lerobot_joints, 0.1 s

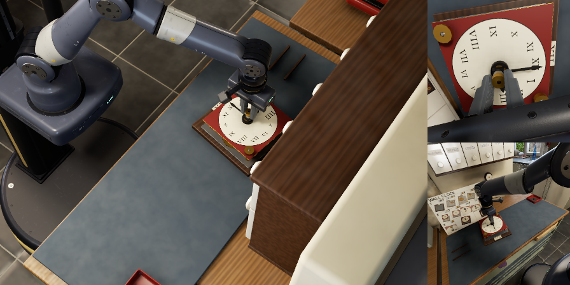R joints -23 44 63 0 73 113, 564 211 112, 0 0 -100, -100 1 0, 18. Torso joints 504. Base. Camera 991 -560 1478, -28 41 -87, 81 59 1
{"j1.pos": -22.7, "j2.pos": 44.0, "j3.pos": 62.8, "j4.pos": -0.1, "j5.pos": 73.1, "j6.pos": 113.2, "grip.pos": 16, "t1.pos": 503.6, "forward.pos": 0.0, "left.pos": 0.0, "turn_left.pos": 0.0}

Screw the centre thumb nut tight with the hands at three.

{"j1.pos": -22.7, "j2.pos": 43.8, "j3.pos": 62.9, "j4.pos": 0.2, "j5.pos": 72.9, "j6.pos": 141.5, "grip.pos": 11, "t1.pos": 503.7, "forward.pos": 0.0, "left.pos": 0.0, "turn_left.pos": 0.0}
